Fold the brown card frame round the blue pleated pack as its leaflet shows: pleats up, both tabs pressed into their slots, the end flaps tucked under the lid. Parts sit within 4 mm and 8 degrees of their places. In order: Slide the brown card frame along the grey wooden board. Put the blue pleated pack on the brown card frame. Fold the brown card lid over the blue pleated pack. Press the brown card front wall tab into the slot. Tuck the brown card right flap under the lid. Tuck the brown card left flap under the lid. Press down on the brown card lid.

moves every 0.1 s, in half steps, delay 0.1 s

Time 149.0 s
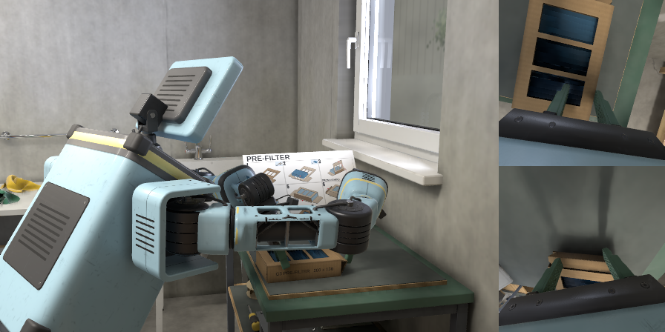C510 R561626567478597511539519410076e553580486 L522624546532594509521502402046e460583604

R497490500508514491500 L501538510
R496486501505516493500 L503540513
R493488501504516492500 L506540513
R493494501502516490500 L507540515
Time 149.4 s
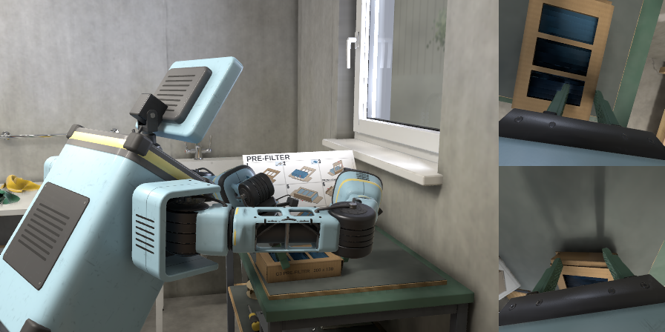C510 R560624567486597518531521407076e553579481 L522624546532594508520502402046e460583604

R493496501502514490500 L510540515494498502500
R493498501502510493500
hold
hold
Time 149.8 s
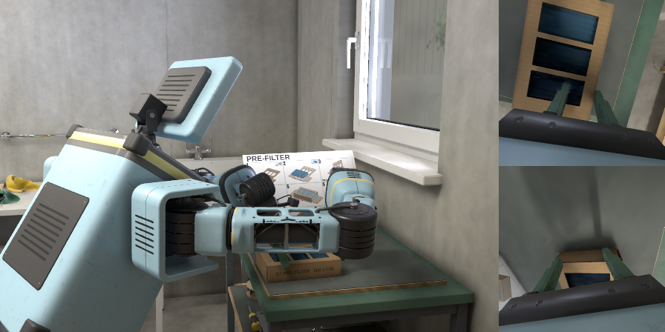C510 R559624566496598521525522406075e553579478 L522624546531595508520502402046e460583604

hold
hold
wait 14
R507498505 L507528512494498500510
R521492506498502501503 L505516506494498500508
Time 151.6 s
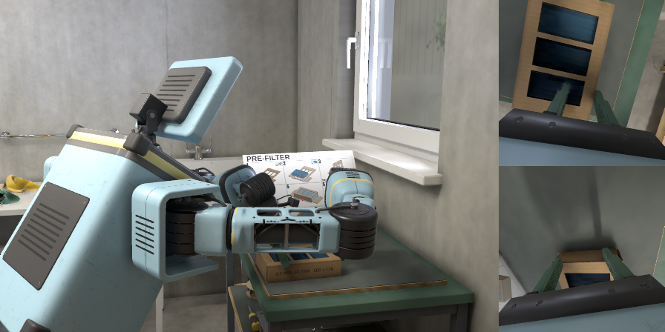C510 R559623567495598521525522406075e553579479 L523624547531595508521502402054e460583604

R538470502496504493500 L503498500
R545446494493506485503 L500476497
R539426481492506481500 L491444505
R529418473493506480504 L479424518497500497506
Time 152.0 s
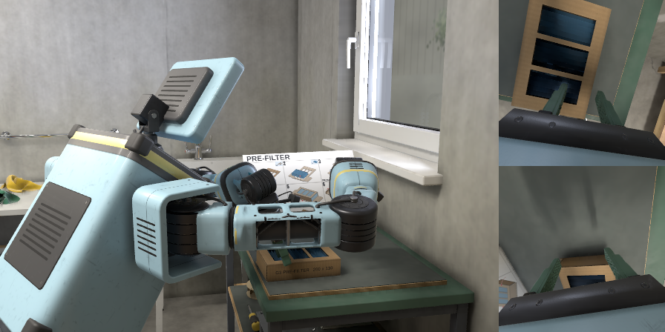C510 R568613565505598517523515404081e553573481 L522618548530595506521500402054e460581605

R521430472493506480500 L465428532496500493500
R513450478492506481500e498466494 L455442546497500490509e484490534
R507476489 L449456554498500488500e459492569
R502492496497500497500 L445466556497500487507
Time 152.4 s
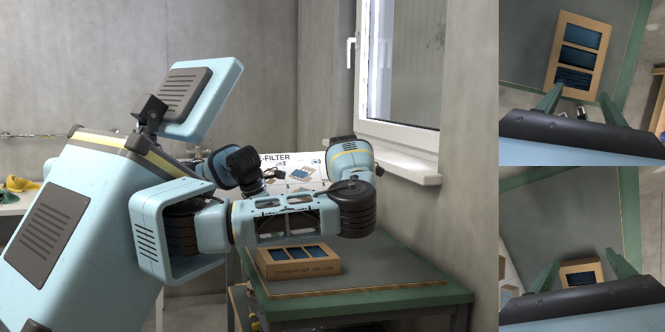C510 R571601561518598512521508403085e553566479 L513604557537593505521497402068e453577617

L453476547495500488500
L467486533497500490500
L483494517
hold
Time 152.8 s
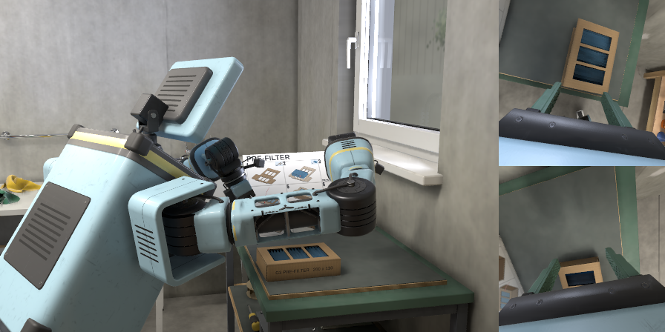C510 R571601561518598512522508403085e553566479 L506600564545590503521493402075e446577627

hold
hold
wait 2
R497500500 L497498500
hold
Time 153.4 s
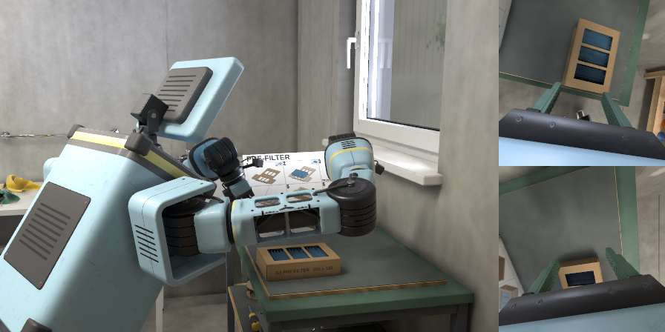C510 R571601561518598512522508403085e553566479 L505601564544590503521493402075e446577627

L499500498
hold
hold
L524510503499500498500
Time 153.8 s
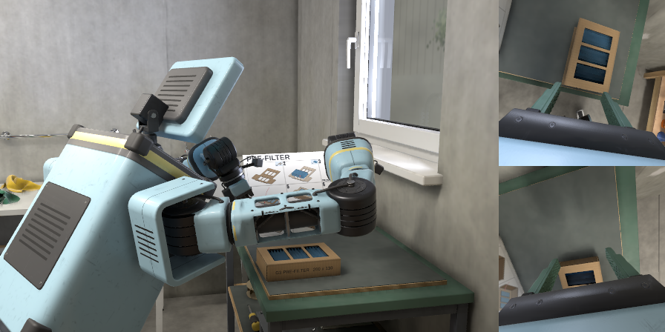C510 R571601561518598512522508403085e553566479 L505600564544590503521493402075e446577627

L550522507496500498500
L569532507494500500500
L577536508496500498500
L577544508496502498500
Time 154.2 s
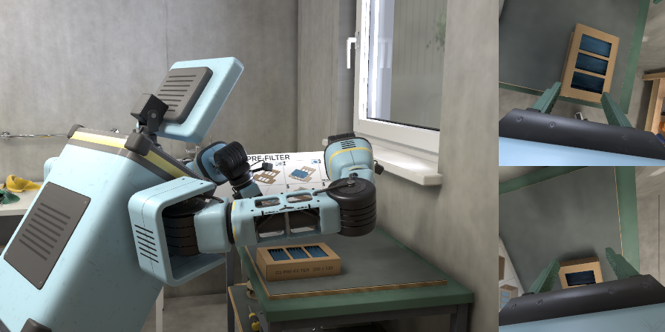C510 R571601561518598512522508403085e553566479 L514604565544590501521490403075e447580625

L570548509496502498500
L555548506495500497500
L534546503496500498500
L514536501
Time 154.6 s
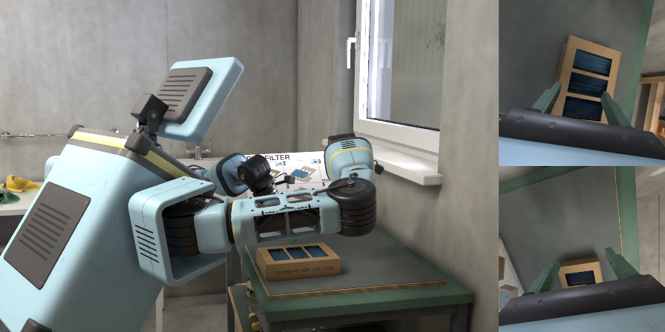C510 R571601561518598512522508403085e553566479 L530616567545589497520487403075e450586620

L503528500499500498500
L500518500
L500518500
hold
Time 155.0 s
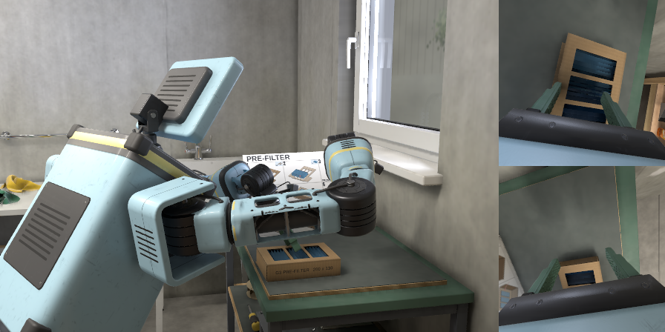C510 R571601560518598512522508403085e553566479 L531620567546589497520486403075e450588620

hold
L500500500
L497480500
L483452499498500501500
